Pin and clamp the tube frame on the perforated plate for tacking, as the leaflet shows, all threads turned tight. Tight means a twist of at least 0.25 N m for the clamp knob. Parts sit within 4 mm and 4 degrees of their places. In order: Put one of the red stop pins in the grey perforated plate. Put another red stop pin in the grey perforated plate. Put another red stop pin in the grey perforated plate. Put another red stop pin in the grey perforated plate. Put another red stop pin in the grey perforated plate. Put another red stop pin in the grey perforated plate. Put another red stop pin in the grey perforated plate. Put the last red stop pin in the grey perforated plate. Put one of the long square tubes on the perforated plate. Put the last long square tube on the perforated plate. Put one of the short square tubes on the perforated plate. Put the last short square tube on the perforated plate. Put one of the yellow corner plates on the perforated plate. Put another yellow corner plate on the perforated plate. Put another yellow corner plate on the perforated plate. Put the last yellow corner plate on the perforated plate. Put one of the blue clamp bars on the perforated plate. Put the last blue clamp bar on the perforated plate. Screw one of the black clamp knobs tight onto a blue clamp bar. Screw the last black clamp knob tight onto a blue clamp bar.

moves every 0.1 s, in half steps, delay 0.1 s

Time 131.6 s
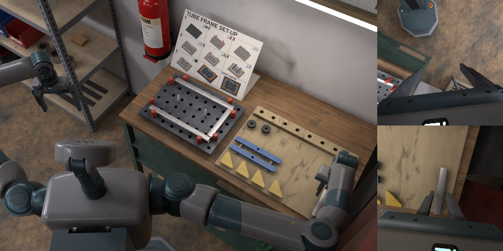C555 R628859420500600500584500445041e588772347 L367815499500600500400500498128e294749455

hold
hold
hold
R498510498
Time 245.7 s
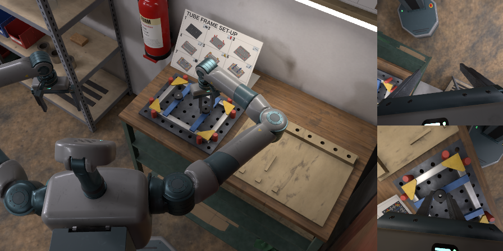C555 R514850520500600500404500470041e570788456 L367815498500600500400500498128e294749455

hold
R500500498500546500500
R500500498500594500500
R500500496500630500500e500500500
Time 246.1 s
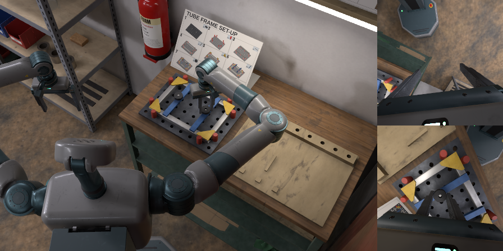C555 R514850520500600500400500491041e570789456 L367815498500600500400500498128e294749455

R502500496500640500500
R500500496500642500500
R500500496500640500500
R500500496500640500500
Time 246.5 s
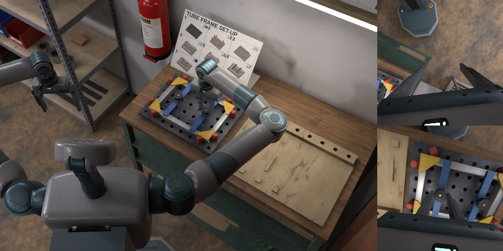C555 R514850520500600500426500567041e570789456 L367815498500600500400500498128e294749455

R500500496500642500500
R500500496500642500500
R500500496500642500500e498504502
R501500494500640500500
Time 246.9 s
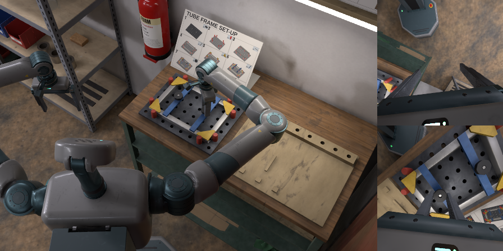C555 R514850520500600500500500600041e570790456 L367815498500600500400500498128e294749455

R499500494500642500500
R498500496500642500500
R498500496500642500500e498506502
R498500496500640500500
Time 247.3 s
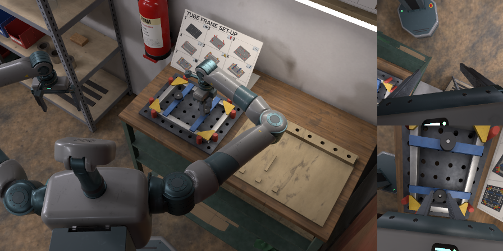C555 R514850520500600500574500568041e570790456 L367815498500600500400500498128e294748455

R498500496500640500500
R498500496500642500500
R498500496500642500500e495502506
R498500496500642500500
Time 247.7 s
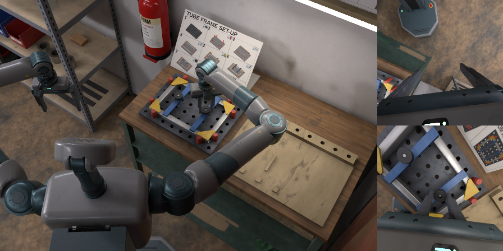C555 R514850520500600500600500491041e570791456 L367815498500600500400500498128e294748455

R498500496500642500500
R498500498500642500500
R498500498500640500500
R498500498500640500500
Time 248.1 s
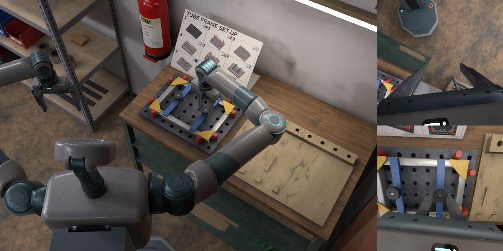C555 R514850520500600500560500420041e570792456 L367815498500600500400500498128e294749455

R498500498500640500500
R498500498500638500500e498502502
R498500498500604500500
R498500498500560500500
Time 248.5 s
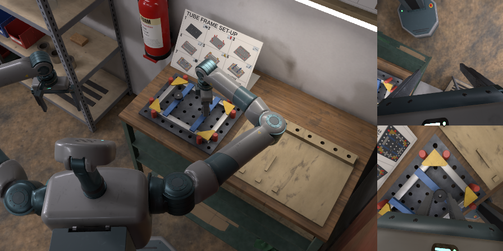C555 R514850520500600500487500401041e569792456 L367815498500600500400500498128e294748455

hold
hold
hold
hold
R500498498500500500500
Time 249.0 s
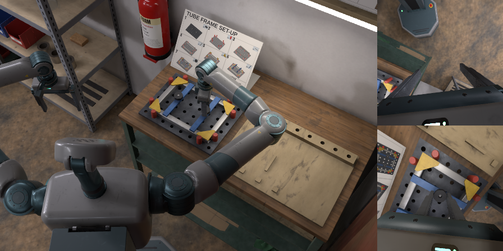C555 R514850520500600500477500403041e569792456 L367815498500600500400500498128e294748455

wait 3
R500498498500500500510
hold
hold
R498498498
R498498498500488500500
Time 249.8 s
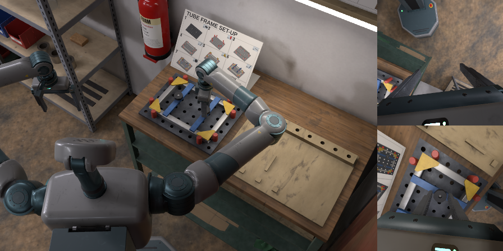C555 R514850520500600500477500403051e569792456 L367815498500600500400500498128e294748455

R498498498500448500500
R498500496500404500500
R498500496502374500500
R498498496502362500500
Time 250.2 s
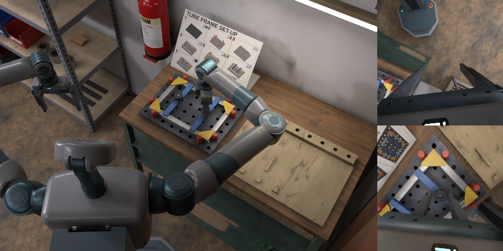C555 R513850520500600500521500402051e569792456 L367815498500600500400500498128e294748455

R500498498500360500500
R502498498500360500500
R502498498500360500500e498492504
R500498498500360500500
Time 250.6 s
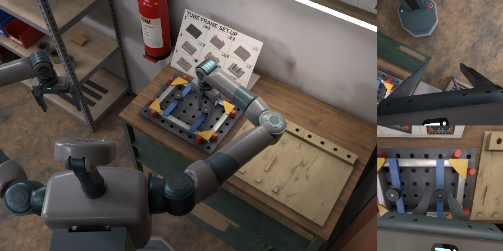C555 R514850520500600500586500449051e570792456 L367815498500600500400500498128e294748455

R500496498502358500500
R500498498500358500500
R500498498500358500500
R500498498500360500500
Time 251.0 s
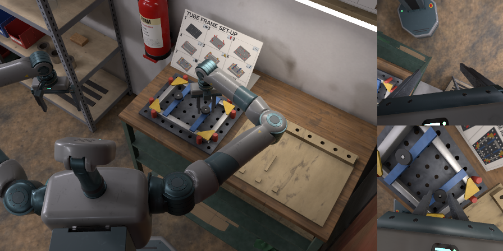C555 R514850520500600500596500529051e570791456 L367815498500600500400500498128e294748455

R498498498500360500500e500492502
R498498498500360500500
R498498498500358500500
R500498498500358500500
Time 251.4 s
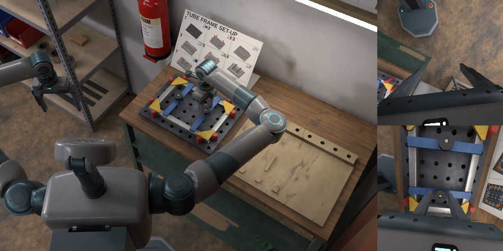C555 R514850520500600500543500590051e570789456 L367815498500600500400500498128e294748455

R500498498500358500500
R500498498500360500500
R500498498500360500500
R500498498500360500500e498492504
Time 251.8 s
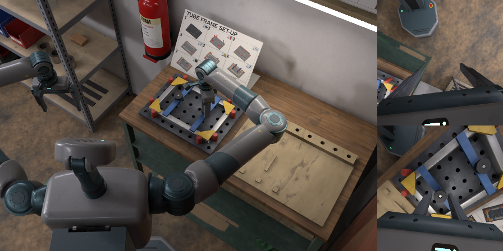C555 R514850520500600500463500593051e570789456 L367815498500600500400500498128e294748455

R500498498500358500500
R498498498500358500500
R498498498500358500500
R498498498500360500500
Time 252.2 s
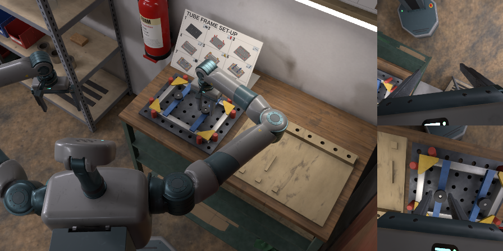C555 R514850520500600500406500535051e570788456 L367815498500600500400500498128e294748455

R500498498500364500500
R500498498500400500500
hold
hold
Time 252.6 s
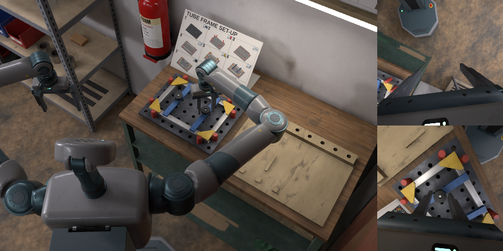C555 R514850520500600500404500472051e570788456 L367815498500600500400500498128e294748455

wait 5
R500498496
hold
hold
hold
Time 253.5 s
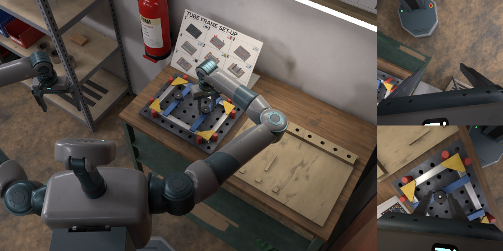C555 R514850520500600500404500471051e570788456 L367815498500600500400500498128e294748455

R498498498500498500460
R498498498500498500460
R498498498500500500460
R500498498500500500490
R500498498500506500490
